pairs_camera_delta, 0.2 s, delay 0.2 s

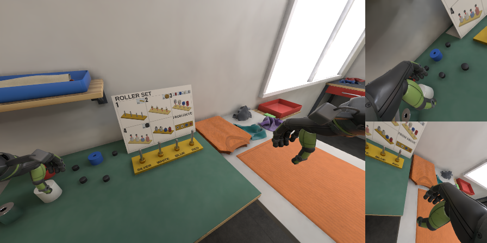R 300 85 366, 0 86 52, -8 -51 85, 49, tips 14 15 124, 21 79 125, 4 79 125, -13 80 122, -28 81 110. L -431 193 427, 0 85 53, 30 50 -81, 63, tips 15 -8 124, 21 -86 125, 4 -86 126, -13 -87 122, -27 -89 109. Base. Head 0 32. Camera 495, 0 -85 -52

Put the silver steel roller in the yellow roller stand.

R: position x=+0 y=+0 z=+0 grip=+1 thumb thumb_x=+0 thumb_y=+0 thumb_z=+0 index index_x=+0 index_y=+0 index_z=+0 middle middle_x=+0 middle_y=+0 middle_z=+0 ring ring_x=+0 ring_y=+0 ring_z=+0 little little_x=+0 little_y=+0 little_z=+0 | L: position x=-69 y=+31 z=-23 rotation rx=+0.1 ry=-4.5 rz=-2.3 grip=+1 thumb thumb_x=+0 thumb_y=+0 thumb_z=+0 index index_x=+0 index_y=+0 index_z=+0 middle middle_x=+0 middle_y=+1 middle_z=+0 ring ring_x=+0 ring_y=+0 ring_z=+0 little little_x=+0 little_y=+1 little_z=+0 | base forward=+0 left=+0 turn_left=+0.0 | head pan=+0.2 tilt=+0.0
